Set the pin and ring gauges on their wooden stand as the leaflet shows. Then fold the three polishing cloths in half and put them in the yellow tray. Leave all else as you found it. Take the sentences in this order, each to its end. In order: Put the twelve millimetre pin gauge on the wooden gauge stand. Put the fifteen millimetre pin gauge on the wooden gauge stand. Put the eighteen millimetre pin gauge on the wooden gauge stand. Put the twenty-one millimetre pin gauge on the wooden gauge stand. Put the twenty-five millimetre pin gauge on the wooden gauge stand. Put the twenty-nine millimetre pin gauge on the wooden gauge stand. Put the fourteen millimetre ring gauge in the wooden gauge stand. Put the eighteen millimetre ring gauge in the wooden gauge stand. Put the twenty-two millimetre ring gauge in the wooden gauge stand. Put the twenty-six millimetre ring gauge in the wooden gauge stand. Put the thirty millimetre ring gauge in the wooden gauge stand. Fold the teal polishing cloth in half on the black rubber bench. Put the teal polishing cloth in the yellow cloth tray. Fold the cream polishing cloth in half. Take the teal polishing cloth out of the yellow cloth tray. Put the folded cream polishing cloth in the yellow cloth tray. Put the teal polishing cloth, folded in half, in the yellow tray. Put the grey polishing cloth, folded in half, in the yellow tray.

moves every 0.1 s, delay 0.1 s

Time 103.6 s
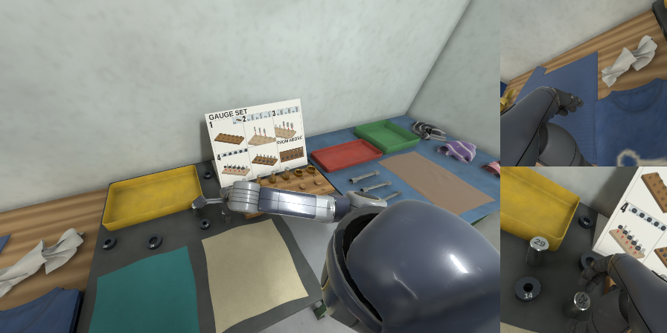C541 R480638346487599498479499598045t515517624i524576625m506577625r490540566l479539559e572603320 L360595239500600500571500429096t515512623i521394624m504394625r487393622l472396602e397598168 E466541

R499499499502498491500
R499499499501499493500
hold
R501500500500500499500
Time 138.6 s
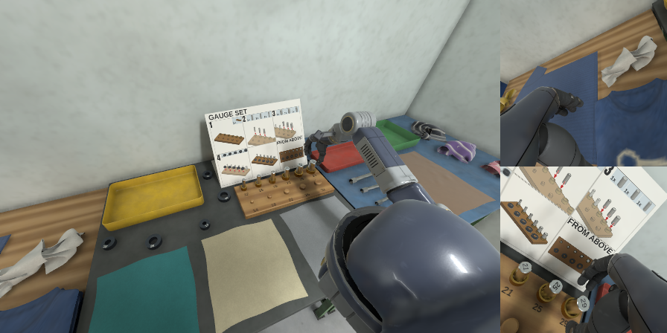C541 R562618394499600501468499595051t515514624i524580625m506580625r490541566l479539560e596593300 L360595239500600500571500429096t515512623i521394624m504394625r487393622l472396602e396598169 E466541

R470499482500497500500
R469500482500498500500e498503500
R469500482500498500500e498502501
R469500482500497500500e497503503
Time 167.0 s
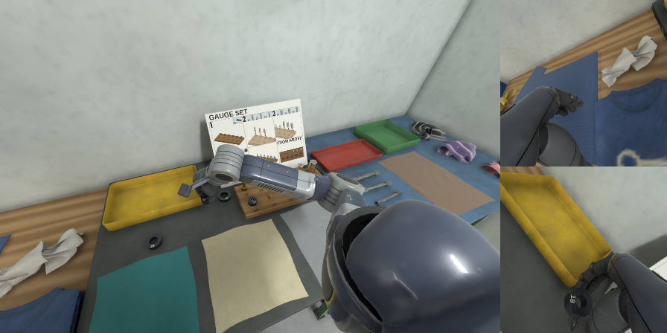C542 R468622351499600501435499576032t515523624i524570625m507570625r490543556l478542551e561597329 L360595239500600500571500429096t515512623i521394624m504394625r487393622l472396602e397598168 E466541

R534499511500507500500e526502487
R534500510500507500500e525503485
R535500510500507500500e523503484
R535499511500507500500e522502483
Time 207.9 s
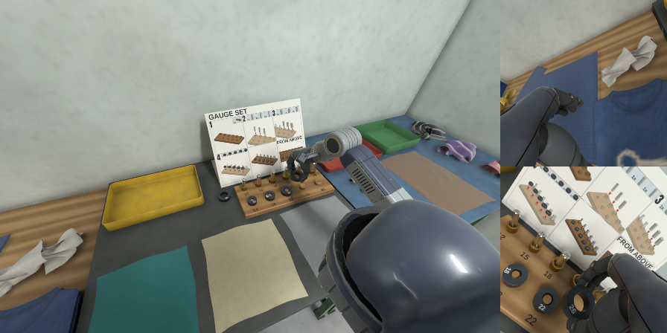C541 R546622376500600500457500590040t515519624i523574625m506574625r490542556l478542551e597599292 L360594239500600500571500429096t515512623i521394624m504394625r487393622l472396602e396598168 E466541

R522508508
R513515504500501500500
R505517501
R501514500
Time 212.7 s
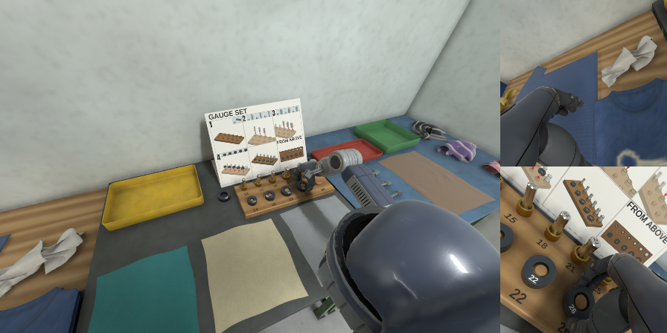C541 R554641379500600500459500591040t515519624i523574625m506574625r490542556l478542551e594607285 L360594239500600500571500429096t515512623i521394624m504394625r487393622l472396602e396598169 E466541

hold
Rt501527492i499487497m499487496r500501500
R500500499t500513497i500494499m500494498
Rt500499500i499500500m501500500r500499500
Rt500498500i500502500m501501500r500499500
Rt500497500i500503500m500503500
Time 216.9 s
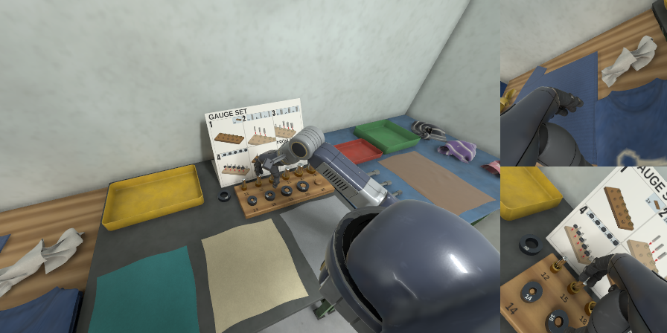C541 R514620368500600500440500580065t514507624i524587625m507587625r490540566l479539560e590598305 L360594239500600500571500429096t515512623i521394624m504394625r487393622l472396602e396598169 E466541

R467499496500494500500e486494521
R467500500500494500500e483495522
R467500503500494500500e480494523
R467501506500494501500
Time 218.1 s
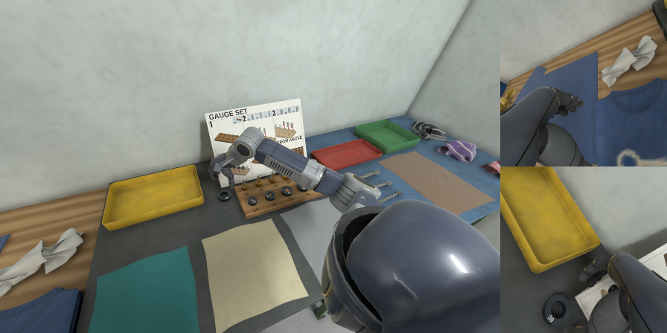C542 R476628373500600500423501564065t514507624i524587625m507587625r490540566l479539560e567595327 L360594239500600500571500429096t515512623i521394624m504394625r487393622l472396602e396598168 E466541

R501523499e500511493
R501516499
R501509500
hold
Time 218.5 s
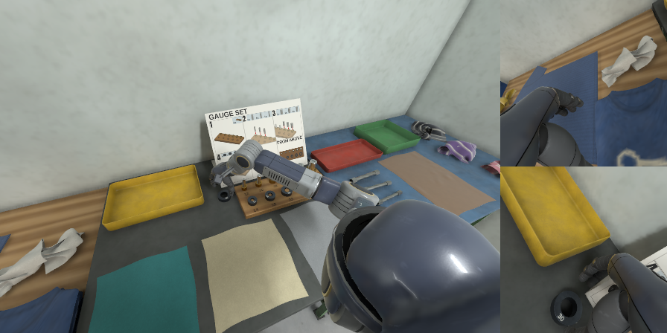C542 R476638373500600500423500564065t514507624i524587625m507587625r490540566l479539560e567600325 L360594239500600500571500429096t515512623i521394624m504394625r487393622l472396602e396598168 E466541

R501499499
hold
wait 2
R501502500
R501504500
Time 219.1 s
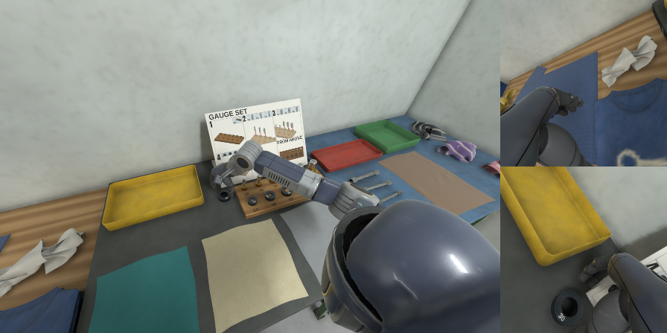C542 R476638373500600500423500564065t514507624i524587625m507587625r490540566l479539560e567600324 L360594239500600500571500429096t515512623i521394624m504394625r487393622l472396602e396598168 E466541

R501506499500499500500
R501508499
R501509499
R501510499
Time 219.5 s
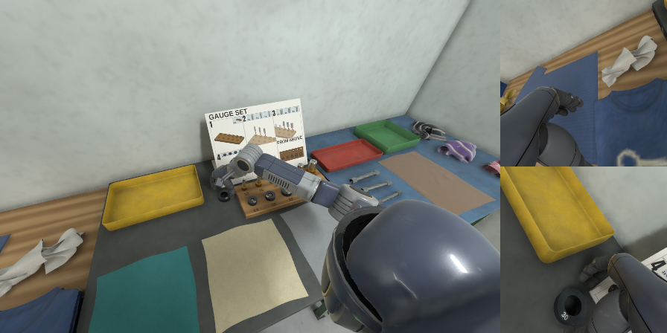C542 R476641373500600500422500563065t514507624i524587625m507587625r490540566l479539560e567601323 L360594239500600500571500429096t515512623i521394624m504394625r487393622l472396602e396598168 E466541

R501510499
R501509499
R501507499
R501505500
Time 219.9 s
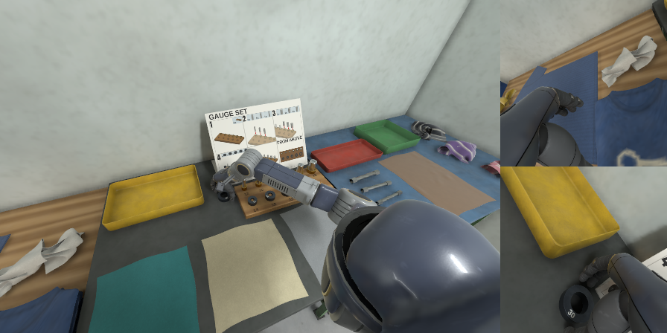C542 R476645373500600500422500563065t514507624i524587625m507587625r490540566l479539560e566604322 L360594239500600500571500429096t515512623i521394624m504394625r487393622l472396602e396598168 E466541

hold
hold
Rt501506500i500495500m500496500
Ri500494500m500495500
Rt500506500m500495500
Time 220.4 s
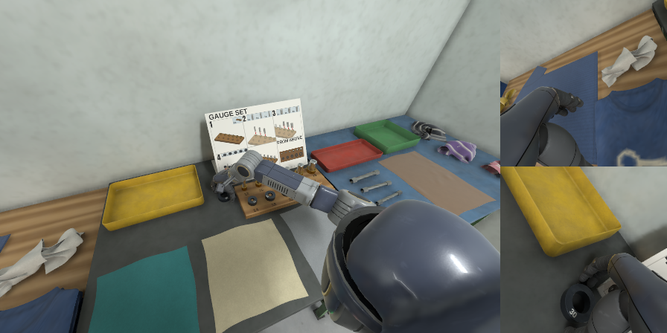C542 R476646373500600500422500563064t515508624i524586625m507586625r490540566l479539560e566604321 L360594239500600500571500429096t515512623i521394624m504394625r487393622l472396602e396598168 E466541

Rt500505500i500495500m500495500
Rt500504500i500495500m500495500
Rt500504500i500495500m500495500
Rt500504500i500495500m500495500
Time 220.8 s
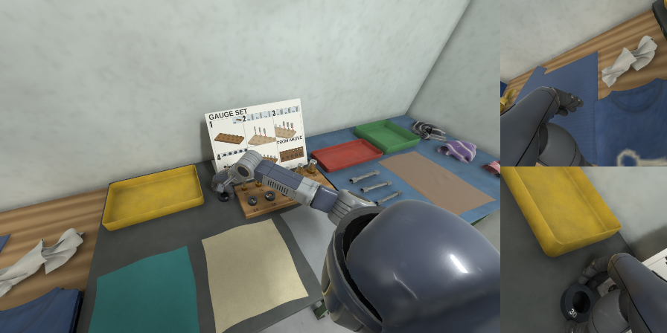C542 R476646373500600500422500563050t515515624i524579625m506580625r490540566l479539560e566604321 L360594239500600500571500429096t515512623i521394624m504394625r487393622l472396602e396598168 E466541

Rt500499500i500499500m500499500
Rt501511498i499495499m500495498r500500499l500501499
Rt502524495i499489498m499489496r500500497l500500497
Rt502532492i498485497m499485495l501500497
R501499499r500500497l501500497
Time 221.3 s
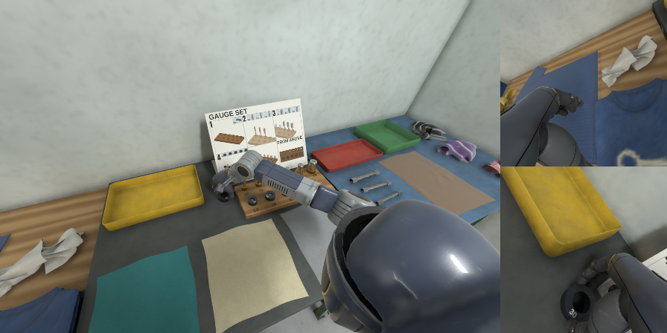C542 R476646373500600500422500563045t515517624i524577625m506577625r490540565l479539558e566604321 L360594239500600500571500429096t515512623i521394624m504394625r487393622l472396602e396598168 E466541

Rt502531492i498483497m500484496r500500497l501501497
hold
Rr500500497l500500498
Ri499484497l500500498
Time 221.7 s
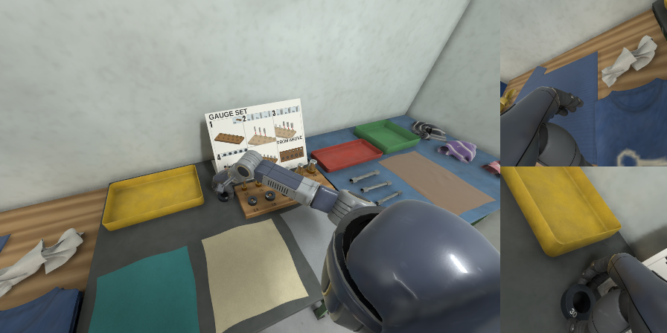C542 R476646373500600500422500563044t515518624i523576625m506576625r490540561l479540555e566604321 L360594239500600500571500429096t515512623i521394624m504394625r487393622l472396602e396598168 E466541

Rr500501497l500500498
hold
hold
R501493499r500501498l500501499
R501485499
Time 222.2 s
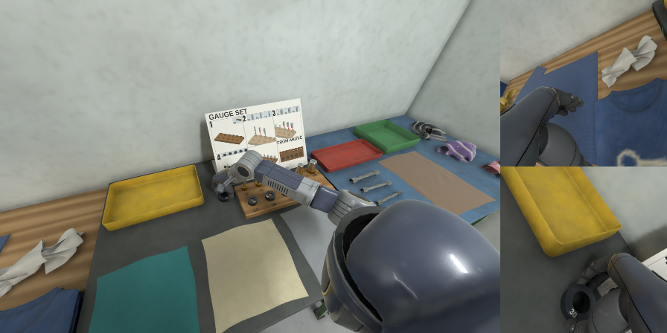C542 R476646373500600500422500563044t515517624i524576625m506576625r490541558l479540552e566604321 L360594239500600500571500429096t515512623i521394624m504394625r487393622l472396602e396598168 E466541

R500477500
R500471500t502532491r499502499l500501499e501485510
R500467499e501482511
R501465499e500483510
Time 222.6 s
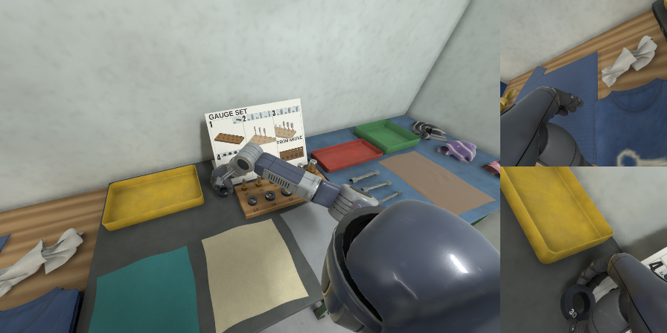C542 R476638373500600500422500563044t515517624i524576625m506576625r490542556l478541551e567600324 L360594239500600500571500429096t515512623i521394624m504394625r487393622l472396602e396598168 E466541

R502466500e500484509
R505469500e502484508
R512477501500501500500
R521485502
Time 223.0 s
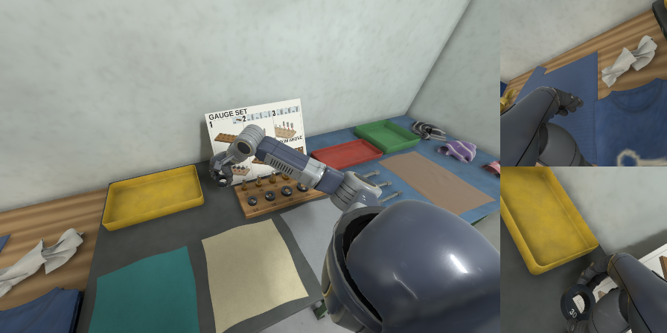C542 R477623373500600500422500563044t515517624i524576625m506576625r490543556l478542551e567593328 L360594239500600500571500429096t515512623i521394624m504394625r487393622l472396602e396598168 E466541

R528492503500502500500
R533497504500503500500
R535499504
R535499504500502500500e521502484
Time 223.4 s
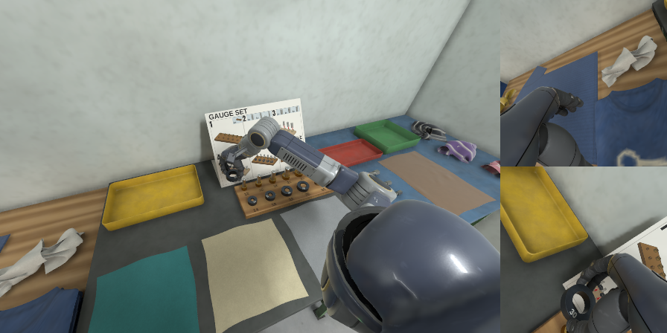C542 R488619374500600500425500566044t515517624i524576625m506576625r490543556l478542551e574593324 L360594239500600500571500429096t515512623i521394624m504394625r487393622l472396602e396598168 E466541

R534499504500503500500e519501485
R534499504500503500500e518502484
R534499504500502500500e516503484
R534499505500502500500e515502484
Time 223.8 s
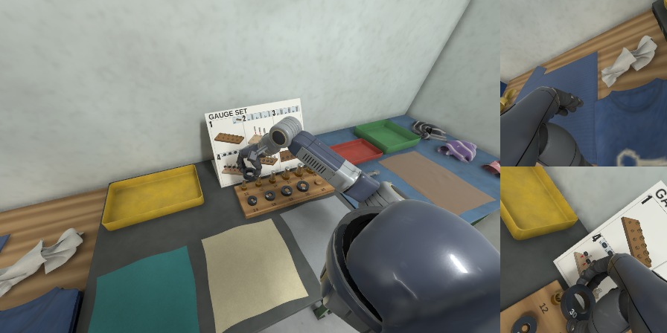C542 R503619376500600500427500568044t515517624i524576625m506576625r490543556l478542551e583594316 L360594239500600500571500429096t515512623i521394624m504394625r487393622l472396602e396598168 E466541

R534499505500503500500e514501484
R535499504500503500500e513501484
R535499504500502500500e512501485
R534499504500502499500
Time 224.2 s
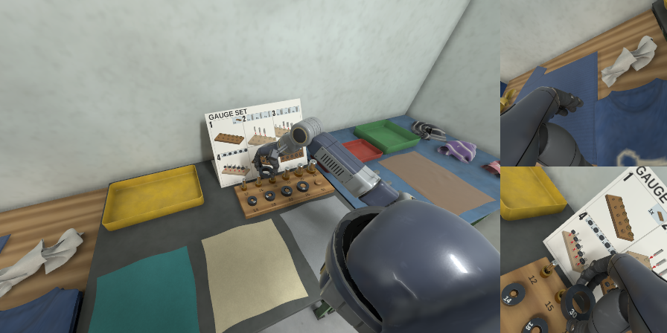C542 R518620378500600500430500571044t515517624i524576625m506576625r490543556l478542551e589595309 L360594239500600500571500429096t515512623i521394624m504394625r487393622l472396602e396598168 E466541

R534499504500503499500
R534499504500503500500
R534499504500503500500
R534499504e509498488
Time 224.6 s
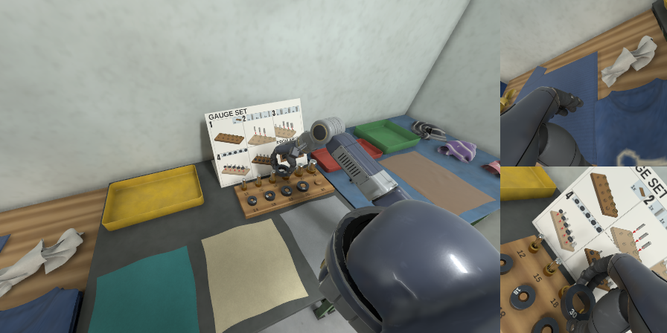C542 R533620380500600500433500574044t515517624i524576625m506576625r490543556l478542551e593596302 L360594239500600500571500429096t515512623i521394624m504394625r487393622l472396602e396598168 E466541

R534498504500502500500e508497489
R534498504500503500500e507498490
R534499504500503500500e506498491
R534499504500503500500e506498491
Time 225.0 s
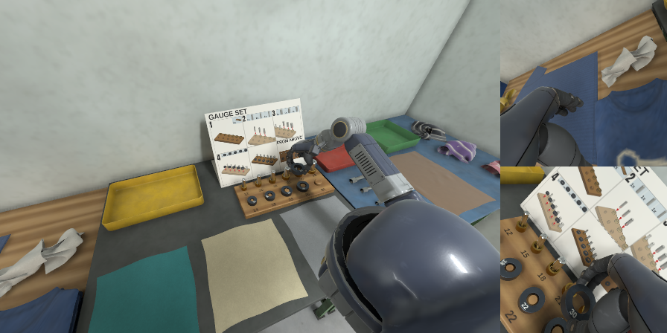C542 R548619382500600500436500576044t515517624i524576625m506576625r490543556l478542551e596595297 L360594239500600500571500429096t515512623i521394624m504394625r487393622l472396602e396598168 E466541

R534498504e505497493
R533499504501502500500e504497494
R531502503501503499500
R527506502500503499500
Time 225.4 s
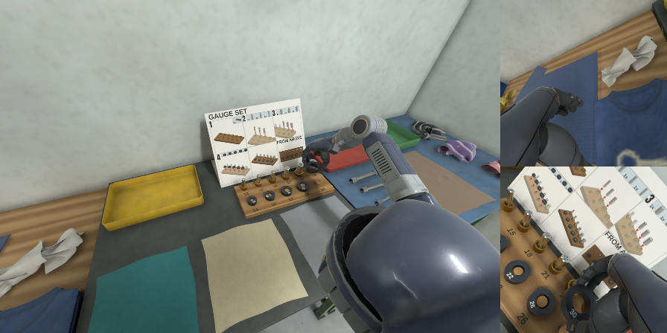C542 R563620384500600501438499579044t515517624i524576625m506576625r490543556l478542551e598594294 L360594239500600500571500429096t515512623i521394624m504394625r487393622l472396602e396598168 E466541

R517514501
R508520501
R503519500
R501515499
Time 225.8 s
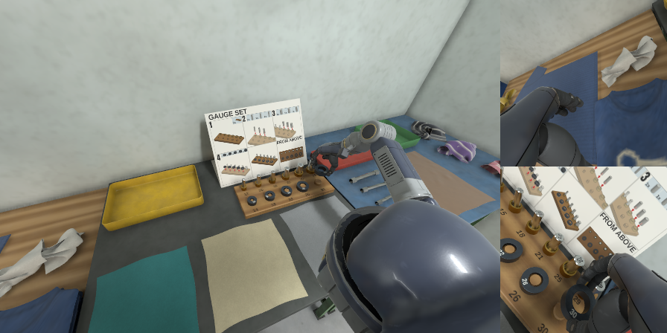C541 R571626385500600500440500580044t515517624i524576625m506576625r490543556l478542551e598597292 L360594239500600500571500429096t515512623i521394624m504394625r487393622l472396602e396598169 E466541

R500508498
hold
R500498499
hold
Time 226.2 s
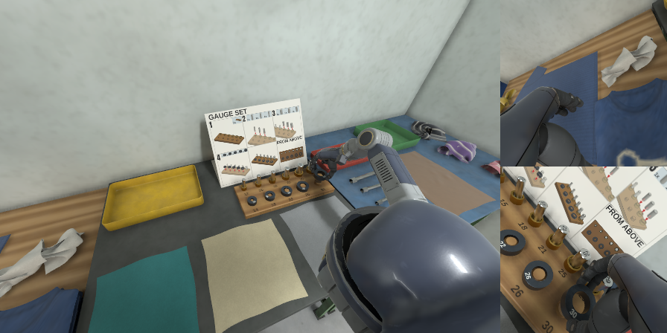C541 R571630385501600500440500580044t515517624i524576625m506576625r490543556l478542551e597599291 L360594239500600500571500429096t515512623i521394624m504394625r487393622l472396602e396598168 E466541

hold
hold
hold
R499498499
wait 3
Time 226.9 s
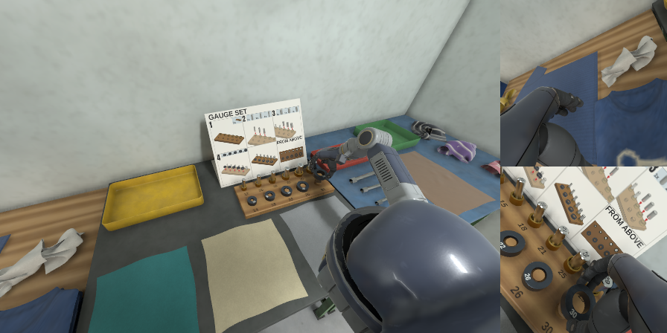C542 R571630385501600500440500580044t515517624i524576625m506576625r490543556l478542551e597599292 L360594239500600500571500429096t515512623i521394624m504394625r487393622l472396602e396598168 E466541

R501502499
R501505498
R500509498500500501500e500502497
R500510499
R501509499
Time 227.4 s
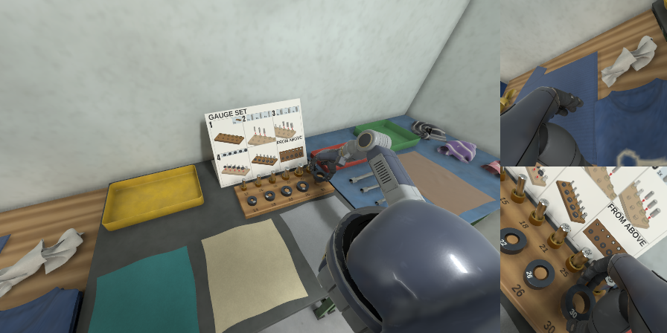C542 R571633385500600500440500580044t515517624i524576625m506576625r490543556l478542551e596600291 L360594239500600500571500429096t515512623i521394624m504394625r487393622l472396602e396598168 E466541

R501507499
R500503499
hold
hold
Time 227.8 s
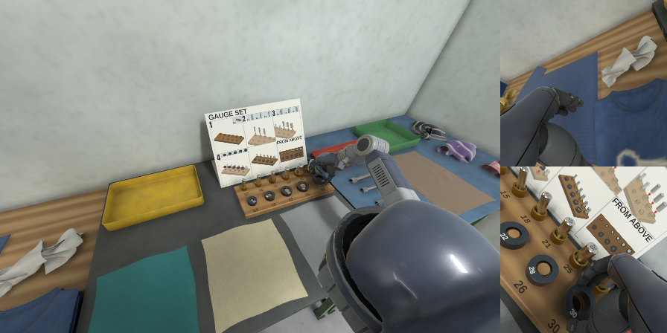C542 R571636385500600500440500580044t515517624i524576625m506576625r490543556l478542551e596601290 L360594239500600500571500429096t515512623i521394624m504394625r487393622l472396602e396598168 E466541

hold
hold
R501500500
R501502500
R500503500
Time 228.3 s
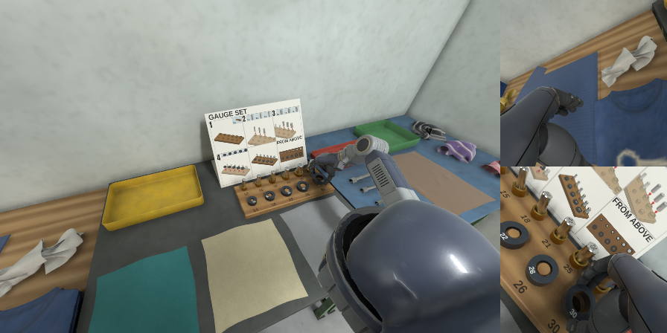C542 R571637385500600500440500580044t515517624i524576625m506576625r490543556l478542551e596601290 L360594239500600500571500429096t515512623i521394624m504394625r487393622l472396602e396598168 E466541

R500503499
R500503499t504532491i497484496m500485496
R500503499
R500504499
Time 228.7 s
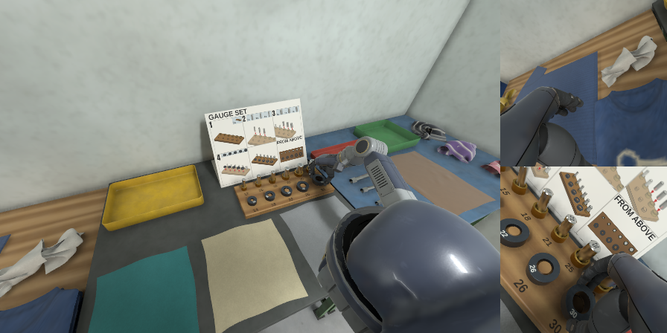C541 R571638385500600500440499580044t515517624i523576625m506576625r490543556l478542551e595602290 L360594239500600500571500429096t515512623i521394624m504394625r487393622l472396602e396598169 E466541

R500505499
R500504499
R501502499
R500501499
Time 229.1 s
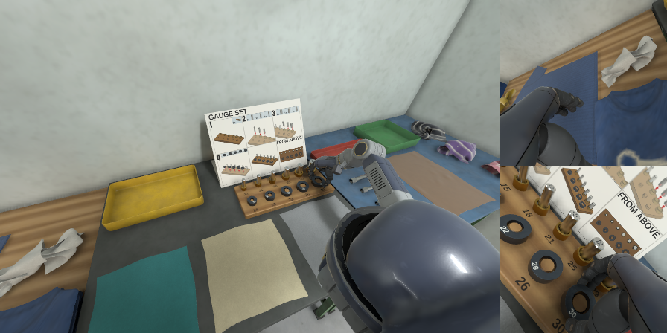C542 R571641385500600500440500580044t516517624i523576625m506576625r490543556l478542551e595603290 L360594239500600500571500429096t515512623i521394624m504394625r487393622l472396602e396598168 E466541

R500500499t501532491
R500501499
hold
R500502499
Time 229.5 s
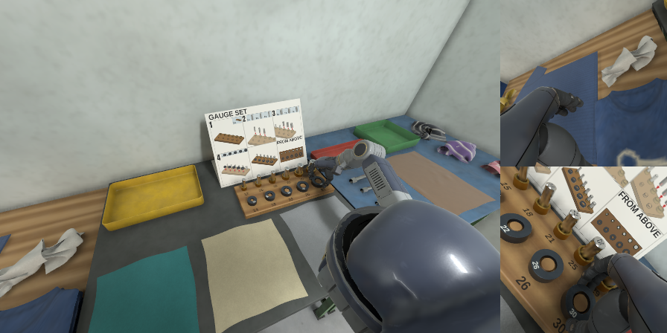C541 R571641385500600500440500580044t516517624i523576625m506576625r490543556l478542551e594604290 L360595239500600500571500429096t515512623i521394624m504394625r487393622l472396602e396598169 E466541

hold
R501503499
R501499499
hold
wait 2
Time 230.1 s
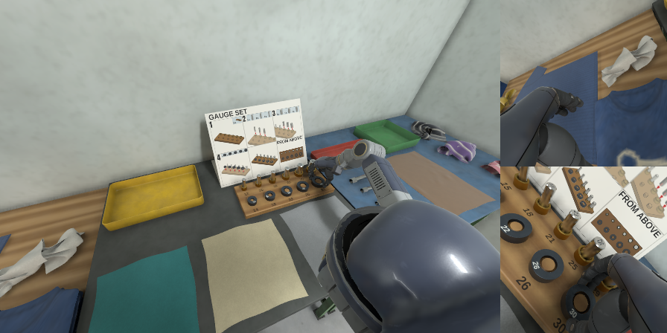C541 R571641385500600500440500580044t515517624i523576625m506576625r490543556l478542551e594604290 L360595239500600500571500429096t515512623i521394624m504394625r487393622l472396602e396598169 E466541

hold
hold
R500500499t500516497i500492499m500492498
Rt499500500i500499500m500499500
Rt500499500i500502500m500501500
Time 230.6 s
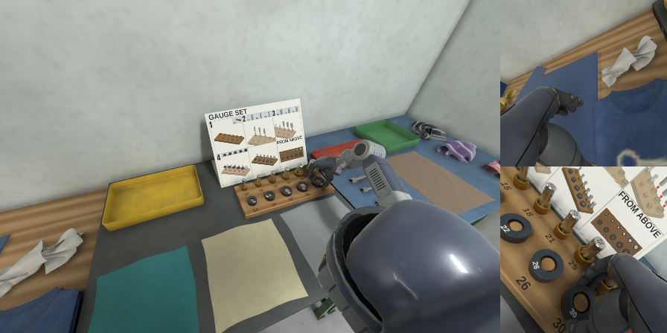C541 R571641385500600500440500580045t515517624i523576625m506576625r490543556l478542551e594604290 L360594239500600500571500429096t515512623i521394624m504394625r487393622l472396602e396598169 E466541

Rt500498500i499503500m500503500
Rt500497500i499504500m500504500
Rt500492500i500507500m500508500r500499502l500499501
Rt500494500m500505500r501496503l501497503
Ri501503500r500499505l501498505
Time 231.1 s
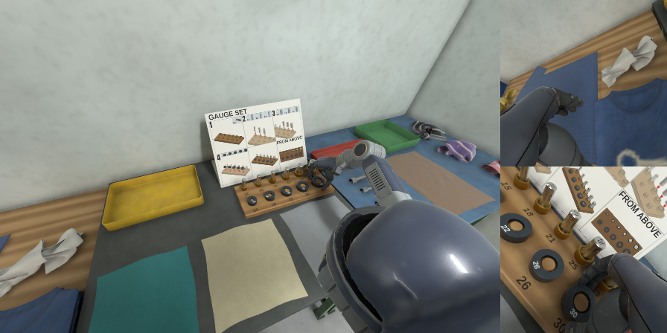C541 R571641385500600500440500580055t515512624i523581625m506582626r490543556l478541551e594604290 L360594239500600500571500429096t515512623i521394624m504394625r487393622l472396602e396598169 E466541

Rt501500500r500499504
Rt500501500r500501505l500500502
R501495499l500501503
R501488499r500500503
